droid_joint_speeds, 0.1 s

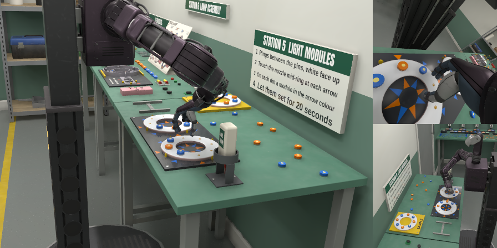R joints 55 70 -90 125 100 -60 -83, 256 -177 834, 0 0 -100, -58 81 0, 42, tips 13 11 104, 20 67 105, 5 66 105, -9 33 55, -18 33 49. Torso joints 674. Base. Camera -170 -1339 1303, 33 88 -34, 94 -34 4

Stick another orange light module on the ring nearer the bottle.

[0.27, -0.23, 0.01, -0.75, 0.36, -0.01, -0.13, 0.47, 0.000, 0.000, 0.000, 0.000, 0.000, 0.000, 0.000, 0.000, 0.000, 0.000, 0.000, 0.000, 0.000, 0.000, 0.000, -0.001, 0.000, 0.000, 0.00]
